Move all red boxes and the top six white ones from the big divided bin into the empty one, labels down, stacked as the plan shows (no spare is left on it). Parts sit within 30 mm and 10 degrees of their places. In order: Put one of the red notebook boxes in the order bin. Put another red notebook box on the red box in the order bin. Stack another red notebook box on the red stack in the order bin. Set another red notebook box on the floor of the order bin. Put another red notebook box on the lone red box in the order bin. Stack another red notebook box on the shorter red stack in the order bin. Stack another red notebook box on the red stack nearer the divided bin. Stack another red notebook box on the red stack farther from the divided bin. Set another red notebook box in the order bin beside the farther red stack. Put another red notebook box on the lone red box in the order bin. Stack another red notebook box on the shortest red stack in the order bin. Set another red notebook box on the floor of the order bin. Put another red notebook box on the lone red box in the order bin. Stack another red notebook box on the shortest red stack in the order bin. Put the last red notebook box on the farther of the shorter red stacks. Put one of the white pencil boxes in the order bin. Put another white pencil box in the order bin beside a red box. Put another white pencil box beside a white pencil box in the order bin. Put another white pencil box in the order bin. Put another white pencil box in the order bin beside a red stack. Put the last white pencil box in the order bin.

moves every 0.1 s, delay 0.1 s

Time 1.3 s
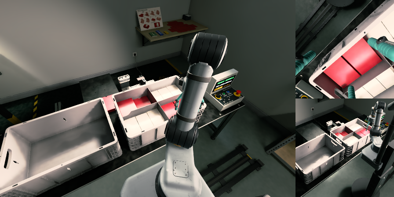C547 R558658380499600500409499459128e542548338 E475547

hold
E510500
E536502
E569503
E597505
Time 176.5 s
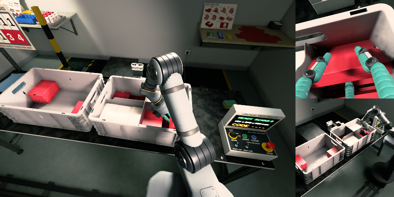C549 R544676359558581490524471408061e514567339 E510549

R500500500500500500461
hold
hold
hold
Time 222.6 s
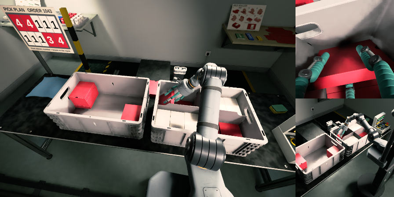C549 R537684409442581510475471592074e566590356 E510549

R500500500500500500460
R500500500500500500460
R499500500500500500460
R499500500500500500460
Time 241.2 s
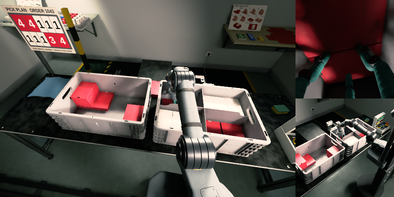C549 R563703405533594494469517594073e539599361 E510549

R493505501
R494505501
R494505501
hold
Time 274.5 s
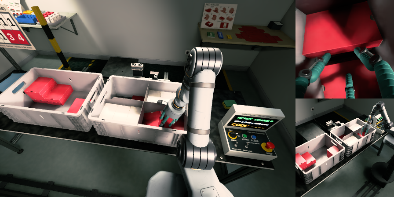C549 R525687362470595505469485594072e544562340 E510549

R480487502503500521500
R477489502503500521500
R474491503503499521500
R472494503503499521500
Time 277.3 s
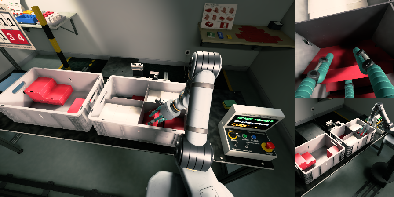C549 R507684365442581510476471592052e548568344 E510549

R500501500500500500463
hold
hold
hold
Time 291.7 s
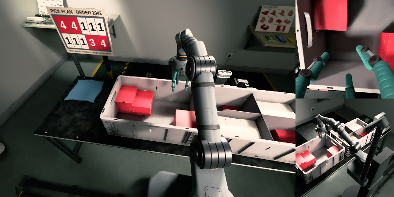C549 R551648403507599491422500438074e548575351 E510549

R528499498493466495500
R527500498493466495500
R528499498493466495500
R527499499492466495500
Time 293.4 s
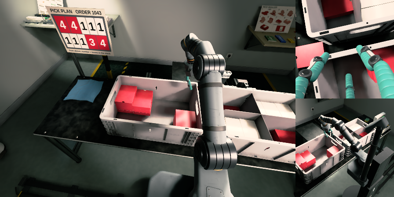C549 R580647402537593493531481407074e555572348 E510549

B501451500
B502443500
B502438500
R500500500 B502436499
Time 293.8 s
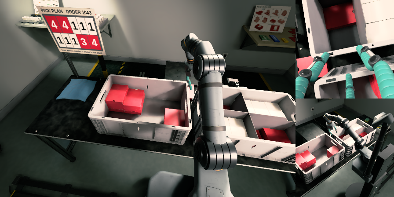C549 R580647402537593493531481407074e554573349 E510549

B502438499
B502442500
B502449500
B501458500
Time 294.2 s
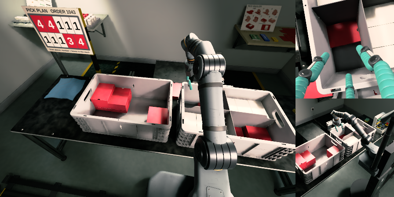C549 R580647402537593493531481407074e554572349 E510549

B501470500
B501483500
hold
hold
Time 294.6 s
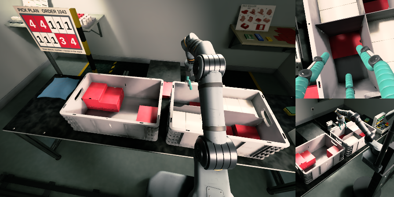C549 R579647402536593493531481407074e553572349 E510549

hold
hold
hold
hold
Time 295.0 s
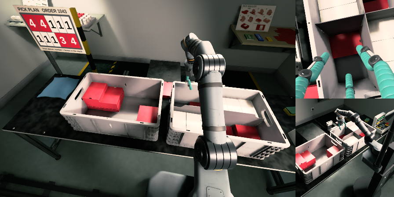C549 R580647402537593493531481407074e554572349 E510549

hold
R497516500501500503500
R495533501501500507500
R493545502501500510500
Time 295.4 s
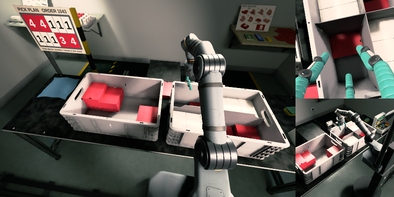C549 R579650402535593494531482407074e555573349 E510549

R491551503502500511500
R490554501503500512500
R490554501503501512500
R490553502503501512500
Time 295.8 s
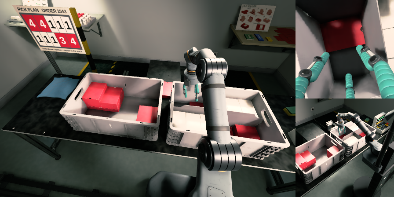C549 R576671403521598495533488406074e560578351 E510549

R490553502503500512500
R492548501503500511500
R495542501502500509500
R498535501502500506500
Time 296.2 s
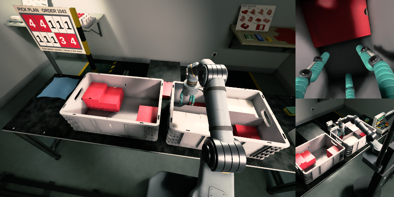C549 R572693403506600498533496406074e566588355 E510549

R500530501
R502525500
R504520499
R508512499
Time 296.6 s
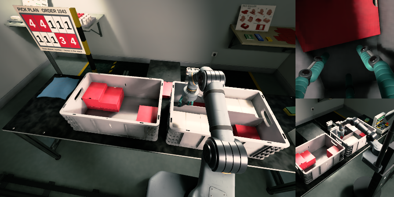C549 R572706403501600500533499406074e568597357 E510549

R511505499
R512501498
R511501497
R508500499
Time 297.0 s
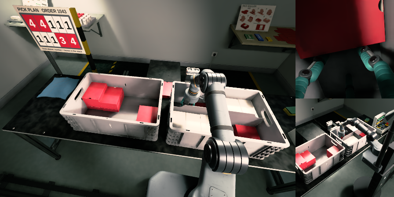C549 R576710403500600500533500406074e571599357 E510549

R505500500
hold
hold
R504494499499499494500
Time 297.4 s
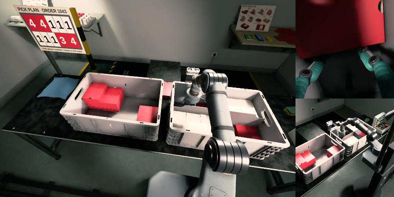C549 R577710403500600500533500406073e572599357 E510549

R504488499498499487500
R504483500497500484500
R506482500497500484500
R509482499497500484500
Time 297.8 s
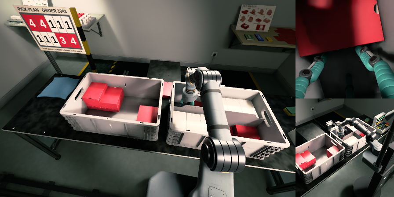C549 R578704402517599497533491406073e565597358 E510549

R512482498497500483500
R515482498498500483500
R517483497498500484500
R520485497497500484500
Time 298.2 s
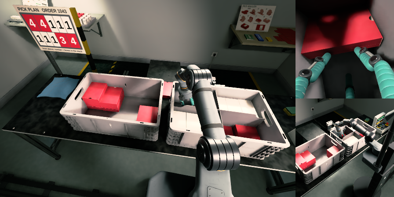C549 R580697402539592493530480407072e555596359 E510549

R522487497497501484500
R524489496497501483500
R526491495497500483500
R527494495498500484500
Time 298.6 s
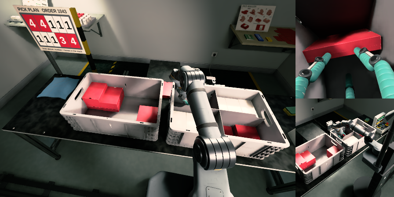C549 R588690401559580489524469408072e549598360 E510549

R527496495498500485500
R518494497498500488500
R507493499499500492500
R501494500
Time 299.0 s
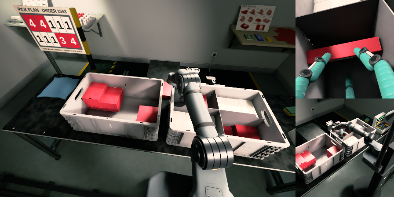C549 R595686399573567487517463409072e546603361 E510549

hold
hold
hold
hold
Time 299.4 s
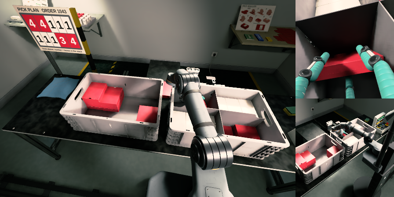C549 R595685399575565487517462409074e545603361 E510549

hold
R504506500501500506500
R509513499502500513500
R512517498502501516500
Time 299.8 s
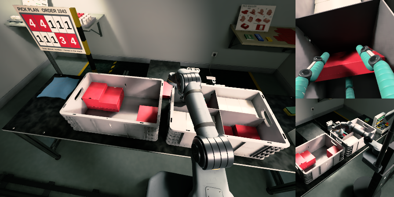C549 R596687399571569487519464409074e547602361 E510549

R508518498502500515500
R504512499502500509500
R501505500501500504500
hold
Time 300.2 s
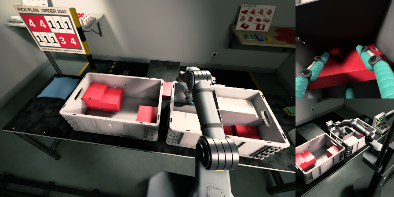C549 R598693399558581489524470408074e556598360 E510549

hold
R500499500500500500460
R500499500500500500460
R500500500500500500460
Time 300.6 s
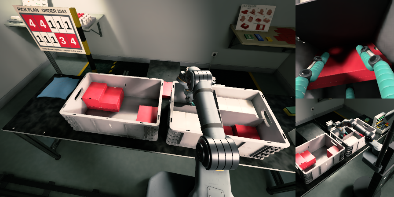C549 R599693399558581489524470408073e556598360 E510549

R500500500500500500460
R500500500500500500460
R500500500500500500460
R500501500500500500464
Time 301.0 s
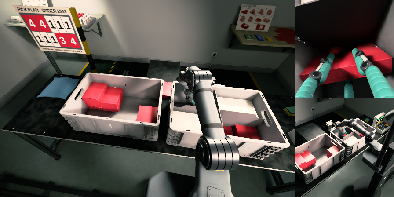C549 R599693399558581489524471408049e556598360 E510549

hold
R499502500
hold
R499500500
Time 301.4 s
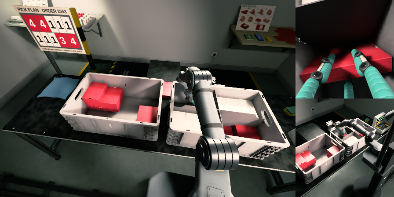C549 R599693399559580489524470408046e556598360 E510549

R497492500
R495482501
R495475501
R495472501
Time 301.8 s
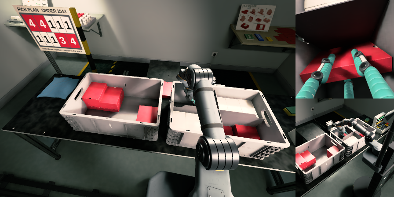C549 R597688399558581490525471408045e556595359 E510549

R497464501
R498456501
R499450500
R499448500
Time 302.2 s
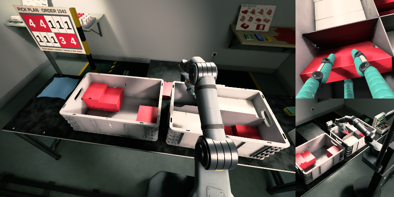C549 R596671399557581489525471408045e555585356 E510549

R499447500
R499447500
R499446500
R497448498
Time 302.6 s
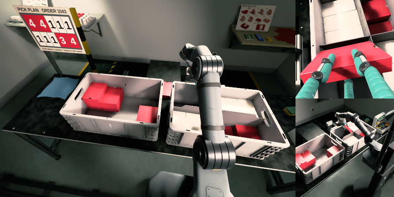C549 R595648399557582490525471408045e554575350 E510549

R490454489
R481464479500500498500
R473479468
R467494461499499499500e489473468
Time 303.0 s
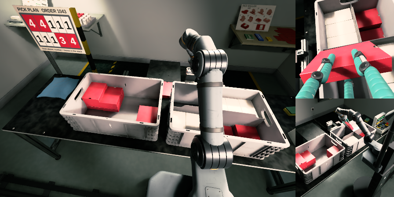C549 R590631393558581491525472407045e551565343 E510549

R466501459
R467503458499500501500
R467503460
R468502462
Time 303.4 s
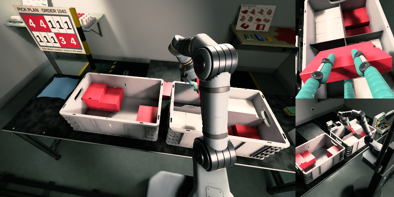C549 R575631376558581492527472408045e546554329 E510549

R474502469499500500500
R482502478
R491501488
R497501496
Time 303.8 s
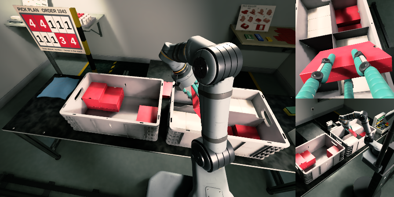C549 R566631364559581492527471408045e542549320 E510549

hold
R500500500
B500501500
B500505500
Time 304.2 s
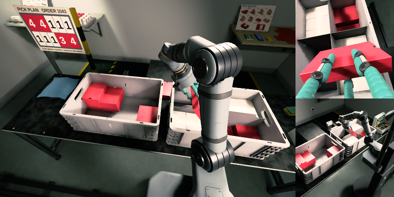C549 R565631364558581491527471408045e541549320 E510549

B499513500
B499524500
B499533500
B499542500
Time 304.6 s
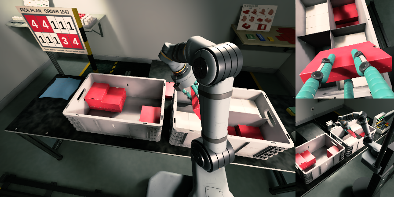C549 R565631364558581491527471408045e543549320 E510549

B499549500
B498556500
B497561500
B498565500
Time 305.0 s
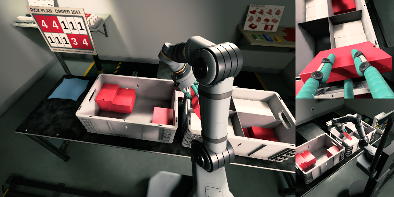C549 R565631364558581491527471408045e544549319 E510549

B498567500
B497569500
B498569500
B498568500
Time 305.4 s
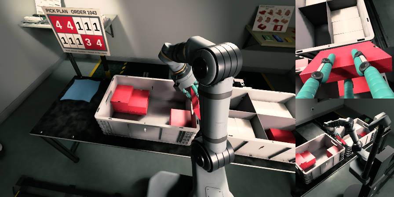C549 R565631364558581491527471408045e545549319 E510549

B498565500
B498560500
B498555500
B499548500
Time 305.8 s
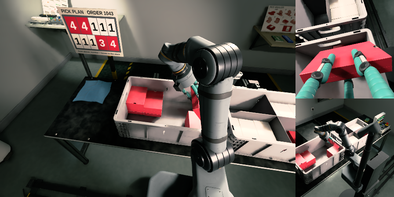C549 R566631364558581491527471408045e545549319 E510549

B499541500
B498533500
B499524500
B500514500
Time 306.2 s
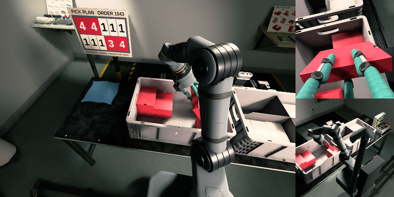C549 R566631364559581491527471408045e543549319 E510549

hold
hold
hold
hold
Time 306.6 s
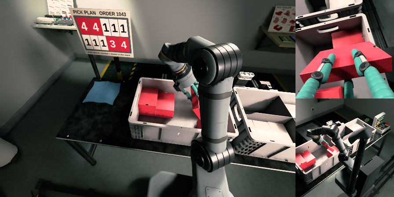C549 R565631364558581491527471408045e541549320 E510549

hold
R500514499
R502530497
R502542495
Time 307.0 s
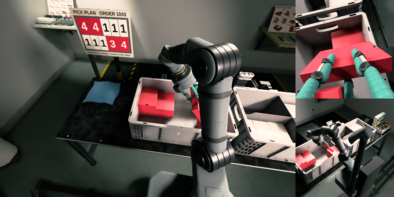C549 R566635364559581491527471408045e541550321 E510549

R501548494
R501550493
R501550494
R501550496
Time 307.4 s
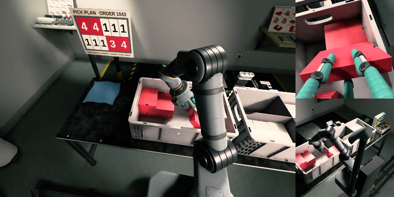C549 R567656361559580491526471408045e539555328 E510549

R501549498500501502500
R501544499
R501537499500500501500
R501528499
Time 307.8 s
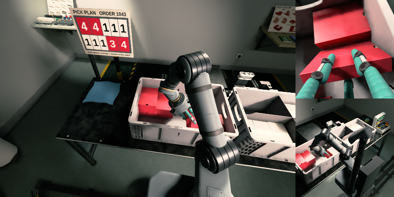C549 R567677360559580491526471408045e536566339 E510549

R501521499
R501518500
R502518500
R502518500
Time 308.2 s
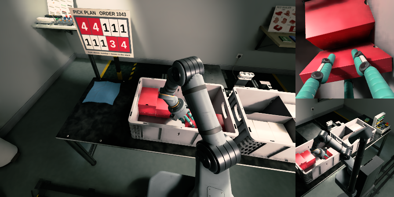C549 R568687360559580491526471408045e534573344 E510549

R501516499
R500509499
hold
R500500500
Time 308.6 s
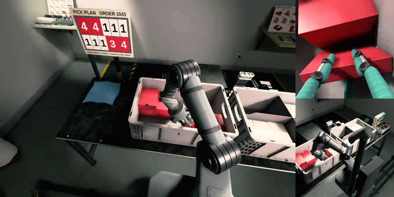C549 R569692360559580491526471408045e534578347 E510549

hold
R500501500500500501540
R500501500500500501540
R499501500500500501540
R499500500500500501540
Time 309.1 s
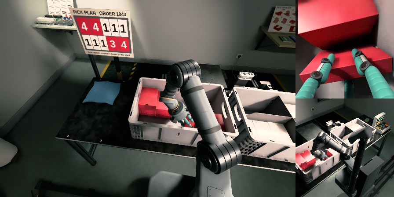C549 R568692360558581491526471408050e534578347 E510549

R499500500500500502540
R499500500500500502540
R499501500501500501540
R498501501501500501540
